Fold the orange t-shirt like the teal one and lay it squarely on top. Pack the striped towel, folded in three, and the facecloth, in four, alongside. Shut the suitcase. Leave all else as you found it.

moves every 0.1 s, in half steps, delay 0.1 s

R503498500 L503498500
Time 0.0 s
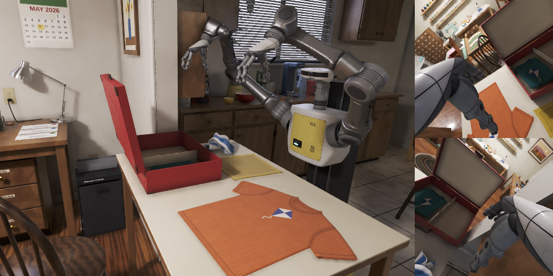C517 R491521622500600500411500454103t509490633i525612635m507613635r489613631e550528690 L546523500500600500589500546104t509510633i525388635m506387635r489387631e638521483

R511500494500494500500t501503501i500497501m500496500r500496500 L506502494500506500500t501496501i500504501m500504500r500504500
R524504484500484500500t501507501i500493501m500493500r500493500 L507506487499514501500t501493501i500507501m500507500r500507500
R532508475500478500500t502510500i500490500m500490500r500490500 L509510481497522503500t502491500i500509500m500510500r500510500
R535510472500476500500t502510500i500490499m500490500r500490500 L511510477496526502500t502490500i500510500m500510500r500510500
R537510472500474500500t502509500i500491499m500489500r500490500 L511512474497526500500t502490500i500510500m500511500r500511500
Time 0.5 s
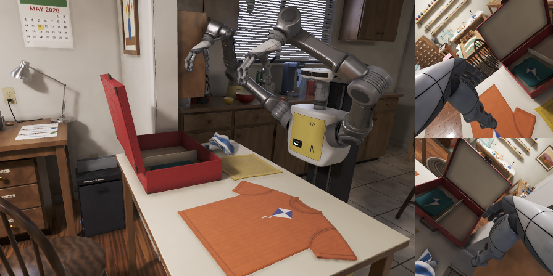C517 R495522619500600500417500444087t510499634i525602636m506604635r489604631e550529691 L547525497499600498593501536088t510501634i525397636m506396635r489396631e640523480

R539512471500472500500t501509500i500491500m500489500r500490500 L511512477497526500500t502490500i500510500m500511500r500511500
R540512469500470500500t502510500m500490500r500495500 L511512477499528501500t501494500i500504500m500506500r500505500
R542512468500470500500t501503500i500494500m500495500r500495500 L511512474497530503500t500492500i500503500m500502500r500504500
R543514466499470499500t501503500i500496500m500497500r500495500 L512514470496532502500t500501500i500500499m500501500
R544514465499468499500t500503500i500498500r500496500 L512516473496532502500t500498500i500503500m500504500r500504500
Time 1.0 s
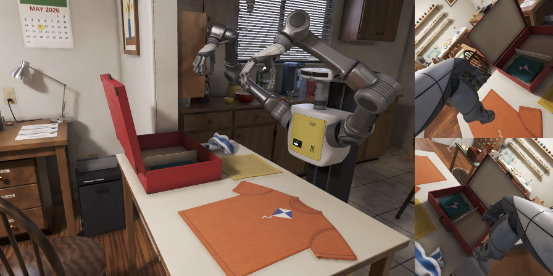C517 R505526611499600501435500424063t512511634i525591635m506590635r489592631e550531692 L549528490498600496599503510065t512488634i525407636m506407635r489408631e644529474

R544514465499466499500t501512499i500495500m500496499e496502496 L511514471496532502500t500499500i500501500m500501500
R546514463499466499500t500501500i500499500m500499500 L513514471496534502500t501485499i500507500m500503500
R547514465500466500500 L513516471497536500500t500499500i500501500
R546516463500464500500 L512516470497534500500t500496500i500503500m500503500
R546516463499464499500m500501500 L511516469496534502500t499506500i500499500m500501500e504516490
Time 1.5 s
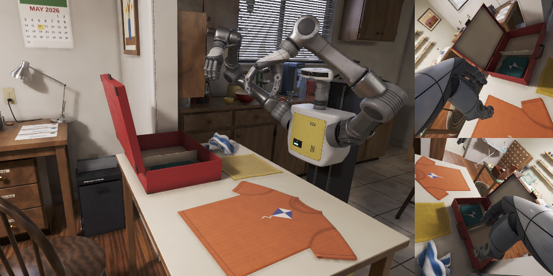C517 R517530601499600500462500408057t513514634i525588635m506588635r489589631e548532691 L551533482495600493598503478055t513483634i525412636m506411635r489411631e647535469

R546516463499464499500 L512516470496534502500
R547514465500466500500 L513516471496534502500m500499500
R549514463500466500500 L513514471496534502500
R547514465500466497500 L511514471496534502500
R544516465500466497500e487502473 L511516471497534500500
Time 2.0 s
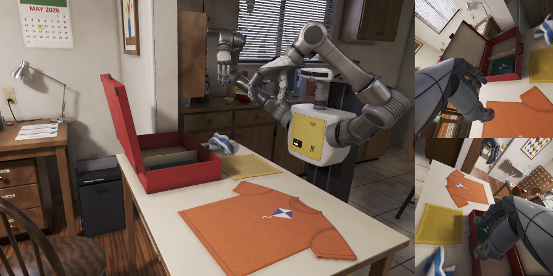C517 R529535591499600500494500400059t512513634i525588635m506589635r489589631e545533687 L554537474491599491586504448059t512487634i525411635m506411635r489411631e648540466

R542514468500468500500 L511516474497532500500
R543514469500468500500 L512514476496532502500
R543512469499470499500 L512512476496530502500
R539512471499472499500 L509512476497528500500
R535512472500472500500 L508512477496528499500
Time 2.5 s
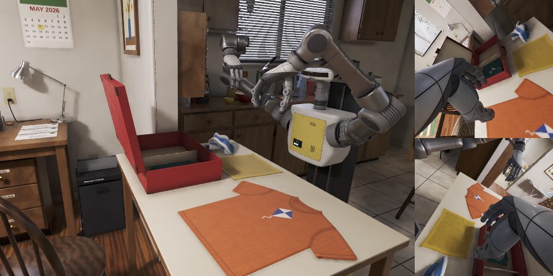C517 R540539582500600500523500403059t512513634i525588635m506589635r489589631e542534680 L556542466487599492567503426059t512487634i525411635m506411635r489411631e645543465

R536512474500472500500 L508510480496526499500
R535512475500474500500 L509510481496524502500
R532510478499476499500 L509510481496522502500
R524506484499484499500e494500478 L507508487497516500500
R511502494 L503502497499508499500
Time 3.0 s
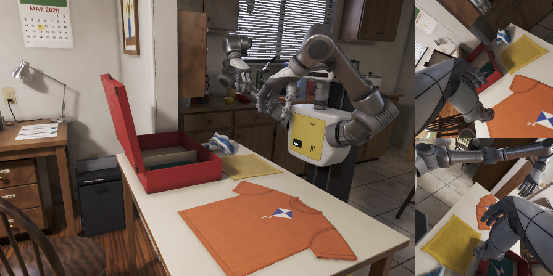C517 R548542574500600500545500411059t512513634i525588635m506589635r489589631e538535671 L558545460484598492548501412059t512487634i525411635m506411635r489411631e640544466

hold
R502498504500500500500
hold
hold
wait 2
R502498504 L504496504
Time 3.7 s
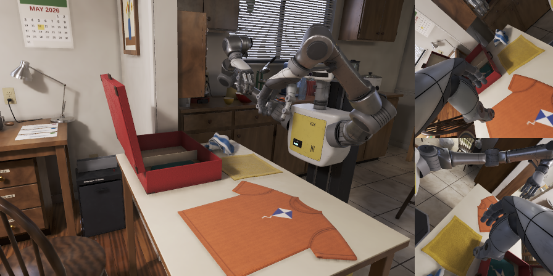C517 R549543574500600500546500411059t512513634i525588635m506589635r489589631e538535670 L558545460485599492546500411059t512487634i525411635m506411635r489411631e639544467

hold
R503498503 L503496503
hold
hold
B500501500
B500506497
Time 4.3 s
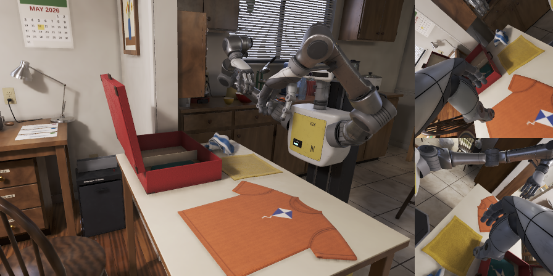C517 R549542574500600500546500411059t512513634i525588635m506589635r489589631e538535670 L558545460485598492546500411059t512487634i525411635m506411635r489411631e639544467

B500514493
B500524488
B500534483
B501544479
B501551475
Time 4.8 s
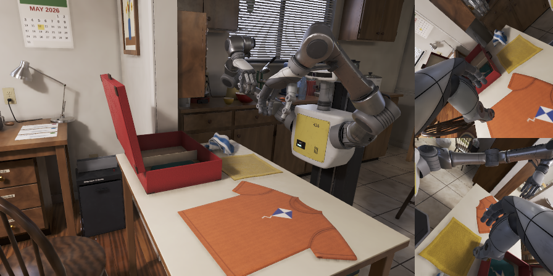C517 R552542570500600500543500410059t512513634i525588635m506589635r489589631e544535666 L557545456485598492543500410059t512487634i525411635m506411635r489411631e639544460

B501557472
B502562469
B502566467
B502569466
B502571466
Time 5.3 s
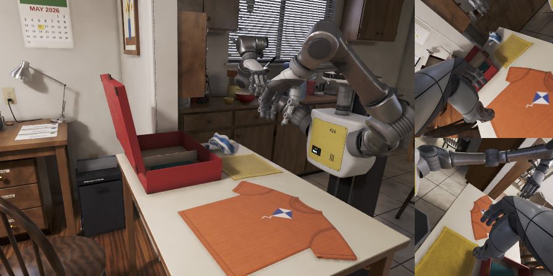C517 R562542554500600500534500406059t512513634i525588635m506589635r489589631e564535651 L555545440484598494534500406059t512487634i525411635m506411635r489411631e636544435

B502570466
B502568467
B502564468
B501559470
B501553474
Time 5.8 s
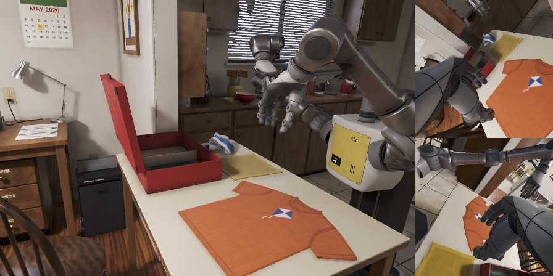C517 R570542533500600500522500402059t512513634i525588635m506589635r489589631e585535629 L549545421483598496522500402059t512487634i525411635m506411635r489411631e629544407

B501546478
B501538481
B500530485
B500520490
B500510495
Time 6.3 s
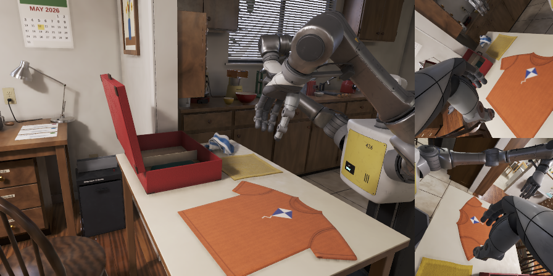C517 R574542520500600500514500401059t512513634i525588635m506589635r489589631e597535615 L544545410483599498514500401059t512487634i525411635m506411635r489411631e623544390

hold
hold
hold
hold
hold
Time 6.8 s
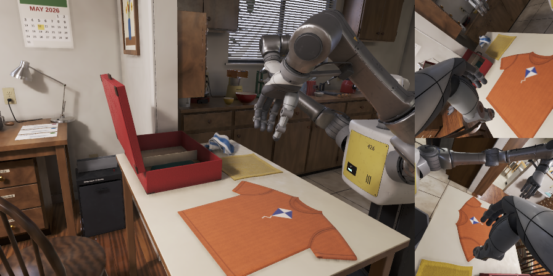C517 R575542520500600500513500401059t512513634i525588635m506589635r489589631e598535614 L544545410483598498513500401059t512487634i525411635m506411635r489411631e622544388

hold
R502500504
Re497496503 Le497498497
Re496492504 L503500503e500496492
R503500500e496490507 Le503494489
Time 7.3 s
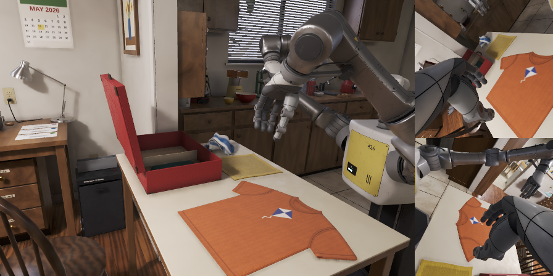C517 R575543520500600500513500401059t512513634i525588635m506589635r489589631e598534614 L544545409483599498513500401059t512487634i525411635m506411635r489411631e623544387

Re496488507 Le503492489
Re497486509 Le503490489
Re496484510 Le502488486
Re496482510 Le504486484
Re496480510 Le504484484
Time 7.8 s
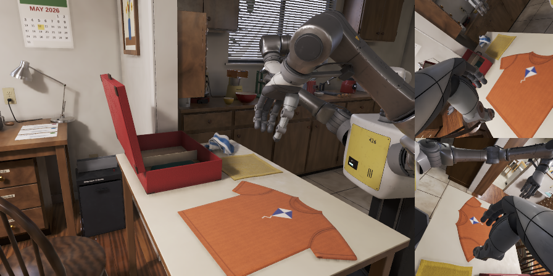C517 R575543519500600500513500401059t512513634i525588635m506589635r489589631e598530616 L544545409483599498513500401059t512487634i525411635m506411635r489411631e625541383

Re496480510 Le505484486
Re496480510 Le505484486
Re496478510 Le504484487
Re496478510 Le504482487
Re496478510 Le505480489
